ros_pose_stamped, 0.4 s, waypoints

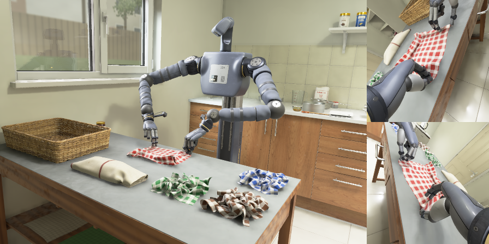R 531 -160 22, 16 21 -97, 62 74 26, 40, tips 17 22 124, 23 77 125, 7 77 125, -10 41 66, -21 39 60. L 496 69 14, 0 -1 -100, -79 62 -1, 0, tips 13 -54 121, 22 -55 124, 5 -59 123, -10 -43 56, -22 -42 51. Base. Camera 1665 812 463, -81 -55 -21, -57 82 4
right_pose: {position: {x: 0.5309, y: -0.1601, z: 0.0216}, orientation: {x: 0.336, y: 0.933, z: 0.125, w: 0.041}}
right_gripper: {position: 0.0401}
right_thumb: {thumb_x: 0.0171, thumb_y: 0.0222, thumb_z: 0.1244}
right_index: {index_x: 0.0233, index_y: 0.0773, index_z: 0.1255}
right_middle: {middle_x: 0.0065, middle_y: 0.0773, middle_z: 0.1249}
right_ring: {ring_x: -0.0096, ring_y: 0.0405, ring_z: 0.0662}
right_little: {little_x: -0.0211, little_y: 0.0390, little_z: 0.0597}
left_pose: {position: {x: 0.4956, y: 0.0692, z: 0.0137}, orientation: {x: 0.439, y: -0.899, z: 0.003, w: 0.000}}
left_gripper: {position: 0.0000}
left_thumb: {thumb_x: 0.0132, thumb_y: -0.0543, thumb_z: 0.1205}
left_index: {index_x: 0.0220, index_y: -0.0547, index_z: 0.1240}
left_middle: {middle_x: 0.0052, middle_y: -0.0590, middle_z: 0.1228}
left_ring: {ring_x: -0.0097, ring_y: -0.0429, ring_z: 0.0559}
left_little: {little_x: -0.0219, little_y: -0.0419, little_z: 0.0509}
base: {forward: 0.0000, left: 0.0000, turn_left: 0.000}

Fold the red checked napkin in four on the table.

right_pose: {position: {x: 0.5298, y: -0.1781, z: 0.0164}, orientation: {x: 0.336, y: 0.933, z: 0.125, w: 0.041}}
right_gripper: {position: 0.0531}
right_thumb: {thumb_x: 0.0119, thumb_y: 0.0096, thumb_z: 0.1244}
right_index: {index_x: 0.0232, index_y: 0.0771, index_z: 0.1248}
right_middle: {middle_x: 0.0066, middle_y: 0.0771, middle_z: 0.1248}
right_ring: {ring_x: -0.0096, ring_y: 0.0406, ring_z: 0.0663}
right_little: {little_x: -0.0210, little_y: 0.0391, little_z: 0.0601}
left_pose: {position: {x: 0.4962, y: 0.0702, z: 0.0117}, orientation: {x: 0.439, y: -0.898, z: 0.001, w: 0.001}}
left_thumb: {thumb_x: 0.0202, thumb_y: -0.0800, thumb_z: 0.1043}
left_index: {index_x: 0.0200, index_y: -0.0397, index_z: 0.1170}
left_middle: {middle_x: 0.0052, middle_y: -0.0475, middle_z: 0.1172}
left_ring: {ring_x: -0.0098, ring_y: -0.0432, ring_z: 0.0558}
left_little: {little_x: -0.0213, little_y: -0.0410, little_z: 0.0514}
base: {forward: 0.0000, left: 0.0000, turn_left: -0.001}
